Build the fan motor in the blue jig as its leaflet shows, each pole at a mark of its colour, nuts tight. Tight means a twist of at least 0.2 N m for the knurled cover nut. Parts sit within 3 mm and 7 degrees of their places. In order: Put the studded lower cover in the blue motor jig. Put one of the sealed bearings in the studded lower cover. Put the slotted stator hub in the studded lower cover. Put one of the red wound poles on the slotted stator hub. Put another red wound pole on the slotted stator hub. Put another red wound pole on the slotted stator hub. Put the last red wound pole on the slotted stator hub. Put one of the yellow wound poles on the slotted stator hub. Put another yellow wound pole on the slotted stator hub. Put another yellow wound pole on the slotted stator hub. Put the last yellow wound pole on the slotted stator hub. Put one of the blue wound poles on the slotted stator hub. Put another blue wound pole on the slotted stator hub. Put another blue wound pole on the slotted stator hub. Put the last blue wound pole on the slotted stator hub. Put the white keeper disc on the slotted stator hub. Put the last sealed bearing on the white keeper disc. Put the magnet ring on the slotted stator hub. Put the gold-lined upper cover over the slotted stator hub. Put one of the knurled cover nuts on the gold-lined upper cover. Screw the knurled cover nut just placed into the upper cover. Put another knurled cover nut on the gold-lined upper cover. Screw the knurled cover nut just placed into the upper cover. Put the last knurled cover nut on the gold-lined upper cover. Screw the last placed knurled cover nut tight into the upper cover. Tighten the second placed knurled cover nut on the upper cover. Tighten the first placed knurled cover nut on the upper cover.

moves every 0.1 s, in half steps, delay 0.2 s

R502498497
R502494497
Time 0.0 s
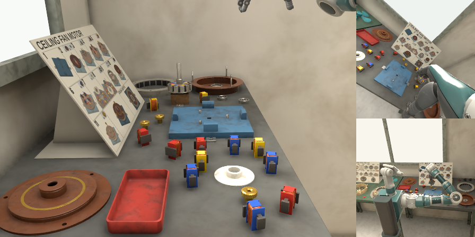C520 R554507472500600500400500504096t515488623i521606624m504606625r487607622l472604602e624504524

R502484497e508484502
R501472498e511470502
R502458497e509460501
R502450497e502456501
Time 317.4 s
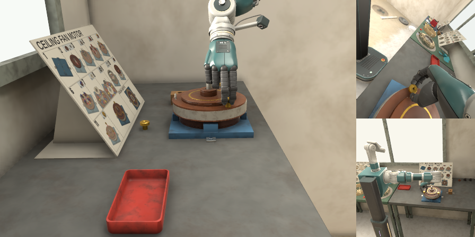C520 R526559444500600500487500401020t511529625i524564625m506563626r490543556l478542551e595472484

Rt502491500i500510500m500509499r500497503
R504498498t503493500i500508500r500497506l501497505
R504500498t503497500i500503500r500498506l501498506
Rr500500504l500499503
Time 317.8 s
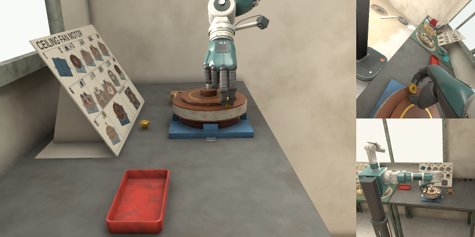C520 R526559444500600500486500401034t512522625i524571625m506570625r490541558l478541552e595471484

R502500497500494500500t501502500i500498500m500499500r500500502l500500502
R502498497500472500500r500501503l500500503
R501498498500446500500r500500502l501499502
R499498497502426501500r500500502l500500502
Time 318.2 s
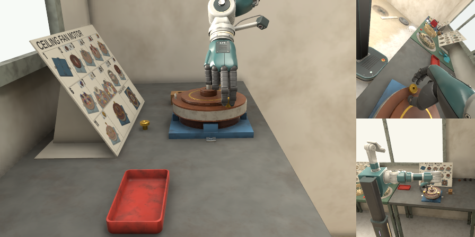C520 R526559444500600500495500400035t515522625i524572625m506572625r490540564l479539557e593472484

R502500497502414501500r500500501l500500501
R502500497500410500500e424504479
R501498498501410498500
R501498498501408498500
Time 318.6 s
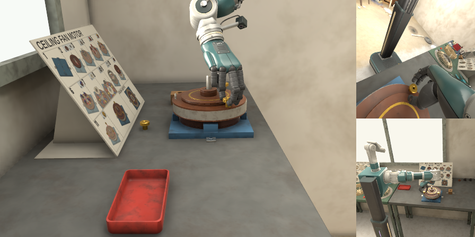C520 R526559444499600500551500414034t515522625i524571625m506572625r490540566l479539559e580474481

R504500498501408498500
R504500498500408500500
R504500498502410501500
R504498498502410501500
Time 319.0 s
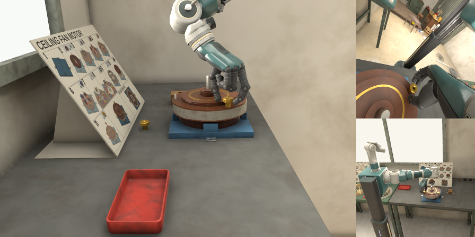C520 R526559444500600500593500464034t515522625i524571625m506572625r490540566l479539559e568475476

R502498497501410498500
R501498498501420498500e474494485
R501500498500436500500
R502500497500462500500
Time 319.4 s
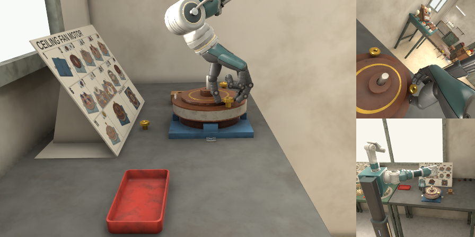C520 R526559444500600500597500526034t515522625i524571625m506572625r490540566l479539559e562474473

R504500498
hold
hold
Rt500503500i500498500m500498500
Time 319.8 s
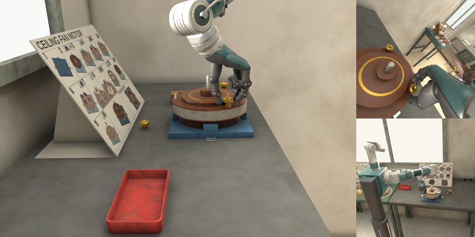C520 R526559444500600500591500542034t515522625i524571625m506572625r490540566l479539559e561474472

R504498498t500505500i500495500m500495500
Rt500505500
Rt500505500i500495500m500495500
Rt500505500i500495500m500495500
Rt500505500i500495500m500495500
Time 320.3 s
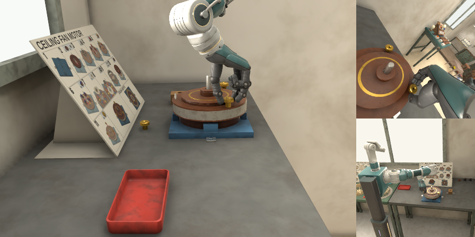C520 R526559444500600500591500541026t515526625i524567625m506568625r490540566l479539559e561473472

Rt500499500i500495500m500495500
Rt500503499i499499500m500499500
Rt501519494i498493497m500493496r500500499l500500499
R501500498501502503500t504535486i497486495m499486493r500500497l500500497
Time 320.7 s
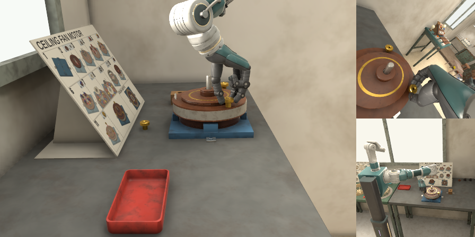C520 R526559444500600500591500541020t515528625i524562626m506563626r490540566l479539559e561473472

R501500498502516501500t506543478i497480492m499481490l501500497
R504498498500530500500t505541479i497480492r500500497
R504498498500544500500i497479491m500480490r500500497l501501498
R504498498500552500500l501500498
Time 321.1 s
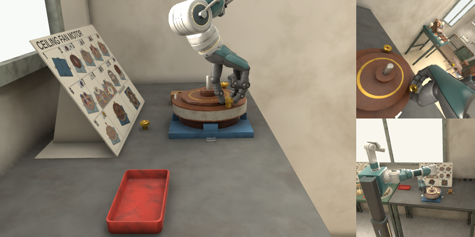C520 R526559444500600501595500531015t514532624i524562625m506562625r490540563l479539557e561474473

R504498498500556500500t508540479r500500497l500500498
R503498499500554500500i494482493r500500497l500500498
R503498499500536500500
Rt514540479i493485493m494478489r500501497l500501498
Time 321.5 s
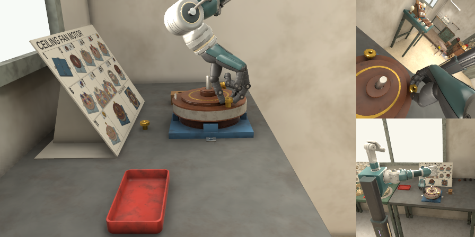C520 R526559444500600501600500494014t509532624i527558624m511563625r491540560l479539554e564475474

Rt517540479i494485493
R503498495499500502500
Rt518541478i496481492r499501499l500501499
hold
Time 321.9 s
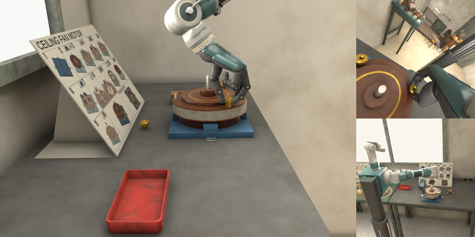C520 R526559444500600500599500488014t509532624i525561625m510562625r491541557l479540552e565475474

R502498501500504500500
R502498501500516500500t517541478i495480491r500502499l500501499
R502498501500532500500
R502498501502544501500t518541477m495478488
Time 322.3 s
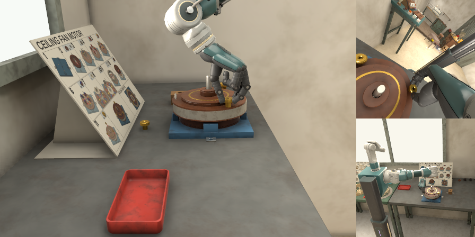C520 R526559444500600500599500484014t510532624i525561625m510562625r490542556l478541551e566475475

R502498501502552501500
R503498499500552500500t519542477m497480490e521492512
R503498502500546500500i495476489m503493496
R506498501500530500500i495474489m503498500
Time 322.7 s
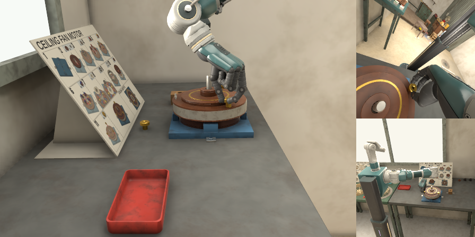C520 R526559444500600500590500456010t511534623i525563625m502554621r490543556l478542551e568475476

Rt517537479i495470487m502502502
R511498504m501501501
hold
R504498500500500500500t510534481i498473489m500493496 B500500500
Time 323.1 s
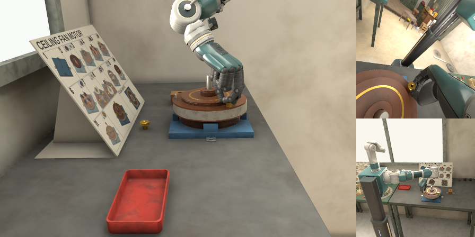C520 R524559443500600500581500442007t516537623i522566626m505551621r490543556l478542551e571474477

Rt504535480i497476490
hold
Rt505535481i495472489m500496498
hold
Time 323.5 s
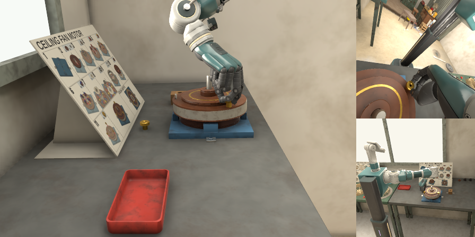C520 R524559443499600499581500442002t514539622i523566626m505546618r490543556l478542551e570474477

hold
hold
Ri504476490m499498498
R515498506t503521489i505481493m498498499
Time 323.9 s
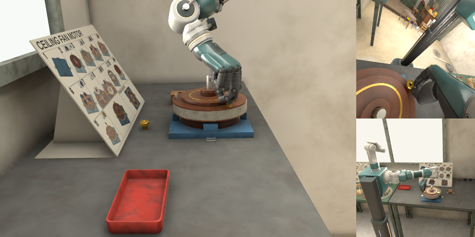C520 R523559442499600499581500442000t516542622i517561625m505544618r490543556l478542551e570474477

R519500515t501498500i502501500m499499500
R518502517503502499500t501481505i502509502m500505503r500499502l500499501
R515504522t500480505i498508501m500509503
R512504519504492498500t501480505i500507501m500510503
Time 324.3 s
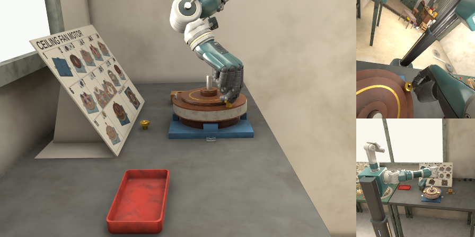C520 R524558441499600498581500442000t515553617i520559625m504543617r490543556l478542551e570474477

R513502521504468498500t500477506i501507500m500514505r500500502l501499502
R513502521504446498500t501466508i503511500m499524509r500500503l501498503
R510502522504428498500t501468508i504508500m499525511r500499504l501499505
R509502524504418500500t502470507i504504500m499526511r500500504
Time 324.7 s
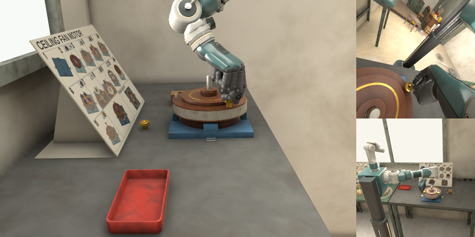C520 R525558441499600499591500459000t515550615i520571626m505543614r490542559l478540553e568475476

R509502524504414500500t502471507i502498500l500500502
R504502525504418500500t502471507i501496500m498525511r500500502l500500502e476492489
R495504516503428499500t507477506m500511503r500500502e478488490
R496508502501444498500t507484505m501505501l500500502
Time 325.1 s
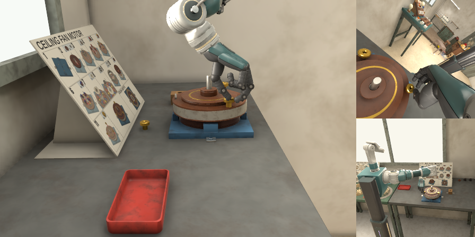C520 R527558444499600500599501516025t511530620i524573626m504568625r490542563l478539557e564474474

R500500493501468498500t502496502r500499502
Rt499502501
Rt498505500m501500500l501500501
hold
